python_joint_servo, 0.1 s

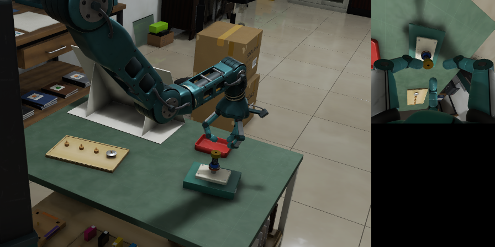R joints -7 33 69 6 -75 168, 572 60 152, -22 -7 -97, -92 -31 23, 44, tips 0 -31 136, 26 15 136, -26 15 136. Torso joints 831. Base. Camera -296 -812 871, 56 68 -47, 80 -60 7
arm.servo_j([-0.117, 0.567, 1.208, 0.097, -1.317, 2.932])
arm.gripper.move(0.044)
arm.move_thumb(0.000, -0.031, 0.136)
arm.move_index(0.026, 0.015, 0.136)
arm.move_middle(-0.026, 0.015, 0.136)
torso.move(0.831)
base.move(0.000, 0.000, 0.000)

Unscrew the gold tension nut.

arm.servo_j([-0.121, 0.568, 1.206, 0.093, -1.314, 2.935])
arm.gripper.move(0.045)
arm.move_index(0.026, 0.016, 0.136)
arm.move_middle(-0.026, 0.016, 0.136)
base.move(0.000, 0.000, 0.002)
